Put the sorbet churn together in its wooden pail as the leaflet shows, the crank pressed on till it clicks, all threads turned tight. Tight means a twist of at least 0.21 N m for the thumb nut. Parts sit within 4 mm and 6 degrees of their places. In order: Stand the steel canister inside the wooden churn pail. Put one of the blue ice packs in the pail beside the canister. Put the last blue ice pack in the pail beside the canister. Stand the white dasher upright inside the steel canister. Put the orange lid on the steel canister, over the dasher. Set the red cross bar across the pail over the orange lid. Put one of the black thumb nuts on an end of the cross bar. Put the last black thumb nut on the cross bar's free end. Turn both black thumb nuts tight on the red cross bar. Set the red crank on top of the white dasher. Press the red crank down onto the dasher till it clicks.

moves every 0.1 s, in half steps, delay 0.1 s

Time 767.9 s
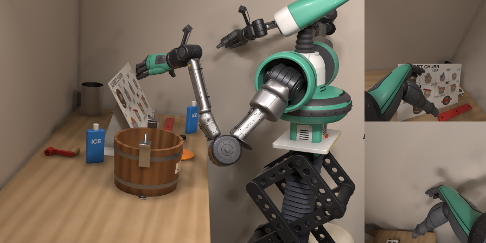C517 R549572784423559526526491596096t515488623i521606624m504606625r487607622l472604602e655535781 L483589672499564577600506496096t515512623i521394624m504394625r487393622l472396602e541630600

hold
Rt500499499i500502499
Rt500492497i500509496m500505498r500503499
Rt500484491i500516490m500514492r500510495l499505497
Rt500480486i500522484m500518487r500517489l499510493
Rt498484487i500516487m500517486r500518487l498517486
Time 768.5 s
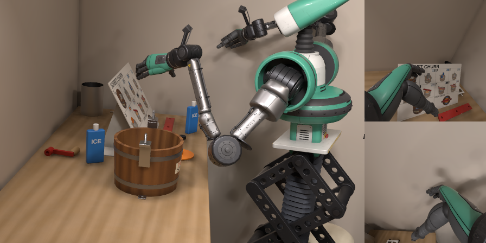C517 R549572784424559526526491596096t515476618i521616619m504616620r487613619l471607601e655535781 L483589672499564577600506496096t515512623i521394624m504394625r487393622l472396602e541630600

Rt500491491i500510491m500512490r500511491l499513488
Rm500506495r500508493
Rl499505494
Rl499504495
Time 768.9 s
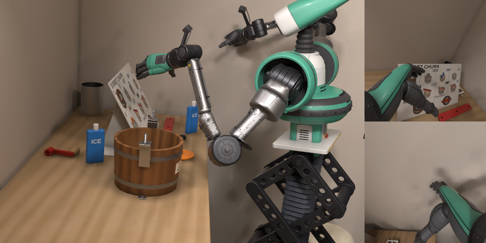C517 R549572784423559526526491596096t515464607i521629608m504630608r487629606l470622588e655535781 L483589672499564577600506496096t515512623i521394624m504394625r487393622l472396602e541630600

B500501504
B499502516
B498505533
B497507549
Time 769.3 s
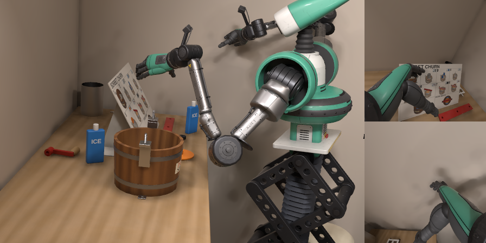C517 R548572783423559525525491597096t515464606i521630607m504630608r487631605l469624584e654535781 L483588670498564577600506497096t515512623i521394624m504394625r487393622l472396602e542630598

B496510561
B495511570
B495511574
B495511574
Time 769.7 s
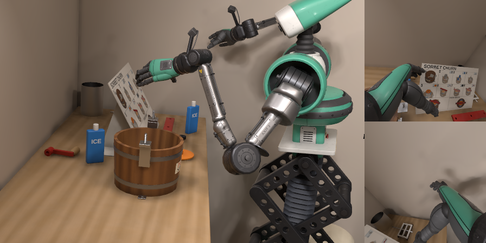C517 R530572766420559512509491599096t515464606i521630607m504630608r487631605l469625584e635535781 L484589644486564576599506513096t515512623i521394624m504394625r487393622l472396602e555630583

B496510569
B496509561
B497507549
B498505534
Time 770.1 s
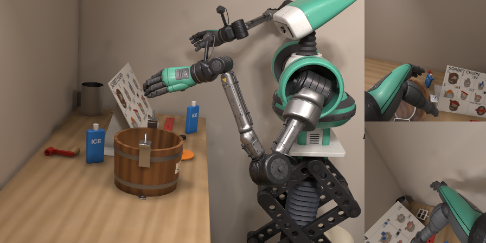C517 R513572742419559496489491599096t515464606i521630607m504630608r487631605l469625584e613535777 L492589613471564572594506532096t515512623i521394624m504394625r487393622l472396602e573630567

B499503517
B499499513
B498495523
B498491539
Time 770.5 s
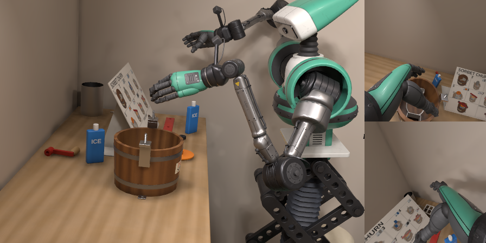C517 R509572732420559491482491598096t515464606i521630607m504630608r487631605l469625584e606535775 L496589603466564569592506539096t515512623i521394624m504394625r487393622l472396602e580630563

L501498501 B497490544
B498492535
B498496517
hold
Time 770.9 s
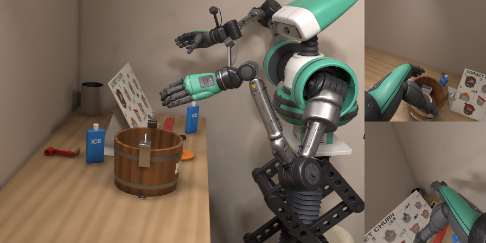C517 R503572724421559482472491596096t515464606i521630607m504630608r487631605l469625584e595535776 L504588594459564565587506548096t515512623i521394624m504394625r487393622l472396602e592630562

B500500501
B500500504
B500499506
B499498507
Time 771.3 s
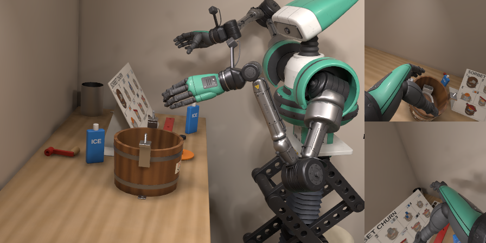C517 R502572722421559481471491595096t515464606i521630607m504630608r487631605l469625584e593535776 L505589592458564565587506549096t515512623i521394624m504394625r487393622l472396602e593630562

B499498508
B499498510
B500497512
B499497513
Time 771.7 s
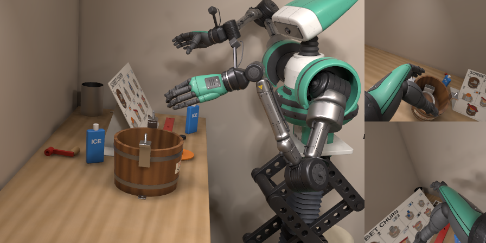C517 R501572721422559479469491595096t515464606i521630607m504630608r487631605l469625584e591535776 L507588591457564564586506551096t515512623i521394624m504394625r487393622l472396602e596630562

B499497514
B499497515
B499496516
B498496517
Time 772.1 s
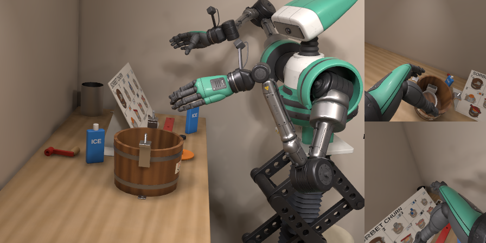C517 R499572717423559476465491593096t515464606i521630607m504630608r487631605l469625584e587535776 L511588587454564562583506555096t515512623i521394624m504394625r487393622l472396602e600630563

B499496517
B499496518
B499496518
B498496519
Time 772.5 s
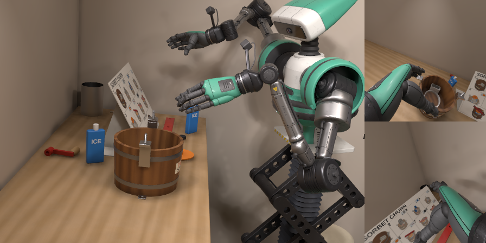C517 R497572713424559473460491591096t515464606i521630607m504630608r487631605l469625584e582535776 L515588584451564560581506559096t515512623i521394624m504394625r487393622l472396602e605630563

B499496519
B499496519
B499496519
B498496519
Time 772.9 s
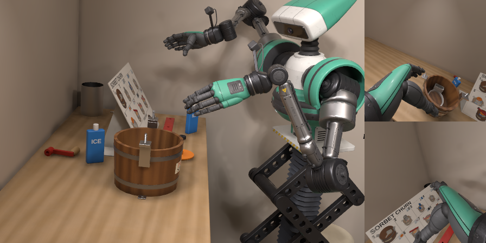C517 R495572708425559469456491589096t515464606i521630607m504630608r487631605l469625584e576535776 L520588580448564557577506563096t515512623i521394624m504394625r487393622l472396602e611630564

B498496518
B498496517
B499496517
B499497516
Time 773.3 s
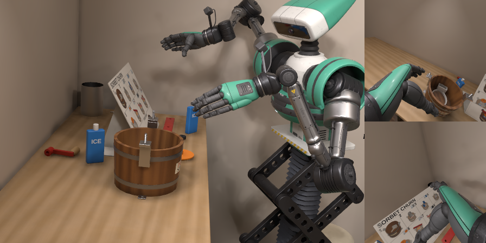C517 R494572703427559465451491587096t515464606i521630607m504630608r487631605l469625584e571535775 L525588576445564554574506567096t515512623i521394624m504394625r487393622l472396602e617630566

B499497515
B499497513
B499497513
B499498511
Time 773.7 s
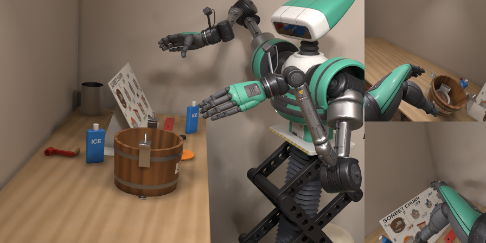C517 R492572698429559462447491585096t515464606i521630607m504630608r487631605l469625584e567535774 L529589573443564552571506570096t515512623i521394624m504394625r487393622l472396602e622630567

B499498510
B500498508
B500498507
B500499505
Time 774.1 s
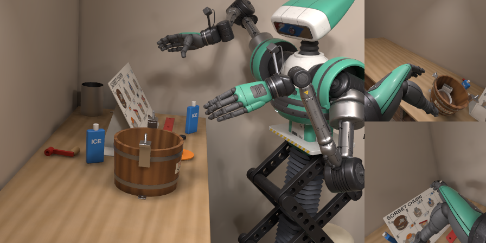C517 R492572696430559460445491583096t515464606i521630607m504630608r487631605l469625584e564535773 L532588572442564550569506572096t515512623i521394624m504394625r487393622l472396602e625630568

B499499504
hold
hold
hold
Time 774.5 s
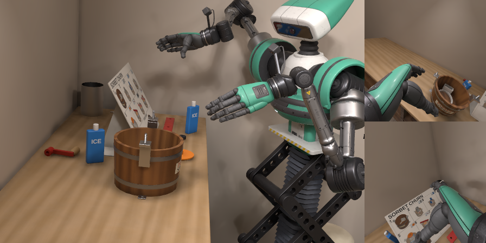C517 R491572694430559459444491582096t515464606i521630607m504630608r487631605l469625584e563535773 L533589571441564550568506573096t515512623i521394624m504394625r487393622l472396602e626630568

hold
hold
hold
hold
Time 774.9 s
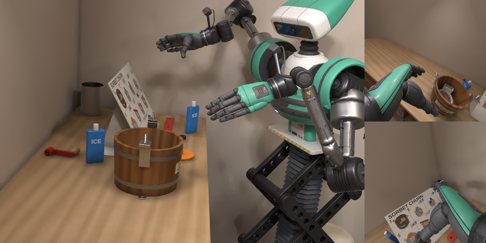C517 R491572695430559459444491582096t515464606i521630607m504630608r487631605l469625584e563535773 L533589571441564550568506573096t515512623i521394624m504394625r487393622l472396602e626630568

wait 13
B500499503
B501499505
hold
hold
hold
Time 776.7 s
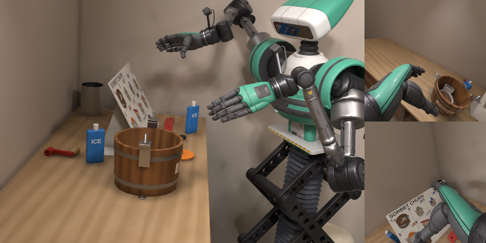C517 R491572694431559458443491582096t515464606i521630607m504630608r487631605l469625584e562535772 L534588570441564549568506573096t515512623i521394624m504394625r487393622l472396602e627630568

hold
hold
hold
hold
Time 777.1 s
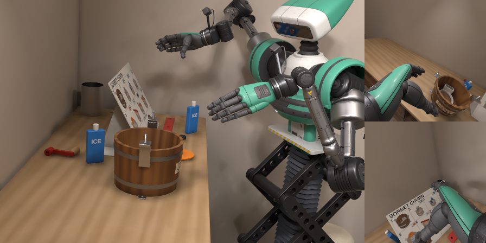C517 R491572694431559458443491582096t515464606i521630607m504630608r487631605l469625584e562535772 L534588570441564549568506573096t515512623i521394624m504394625r487393622l472396602e627630568

hold
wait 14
R498512518507508490500
R496528540513516479500
R494544561521524467500
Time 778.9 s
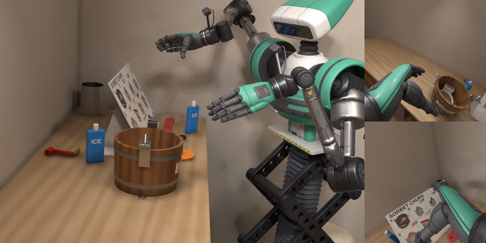C517 R491574696432563463446491584096t515464606i521630607m504630608r487631605l469625584e562535772 L534589570441564549568506573096t515512623i521394624m504394625r487393622l472396602e627630568

R491554575525530460500
R491562583528532457500
R491564583529534455500
R489562582528532457500
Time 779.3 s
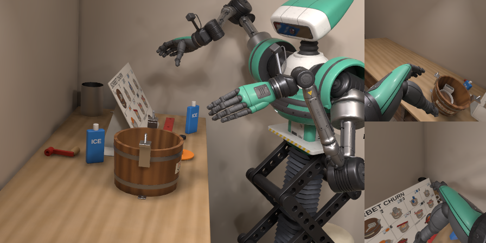C517 R490584710445582484459490591096t515464606i521630607m504630608r487631605l469625584e560534771 L534588570441564549568506573096t515512623i521394624m504394625r487393622l472396602e627630568

R488556575527530458500
R491548563522526465500
R493536548518520475500
R496520528509512486500
